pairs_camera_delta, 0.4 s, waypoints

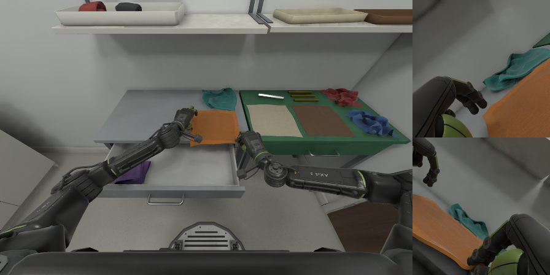R 148 14 620, -18 -2 98, -20 -98 -6, 0, tips 13 40 125, 24 49 125, 6 52 126, -10 43 56, -22 42 51. L -67 -82 684, 15 9 99, -22 98 -5, 60, tips 15 -8 125, 24 -83 125, 6 -83 125, -10 -40 66, -22 -39 59. Base. Head 0 50. Camera 1281, 0 -64 -77

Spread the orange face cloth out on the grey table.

R: position x=+0 y=+0 z=+0 thumb thumb_x=+4 thumb_y=+18 thumb_z=-6 index index_x=-2 index_y=-8 index_z=-3 middle middle_x=-1 middle_y=-9 middle_z=-4 ring ring_x=+0 ring_y=+0 ring_z=+0 little little_x=+0 little_y=+0 little_z=+0 | L: position x=+0 y=+4 z=-25 rotation rx=+1.8 ry=+0.4 rz=-0.3 grip=+2 thumb thumb_x=+0 thumb_y=+1 thumb_z=+0 index index_x=+0 index_y=+0 index_z=+0 middle middle_x=+0 middle_y=-1 middle_z=+0 ring ring_x=+0 ring_y=+0 ring_z=+0 little little_x=+0 little_y=+0 little_z=-1 | base forward=+0 left=+0 turn_left=+0.0
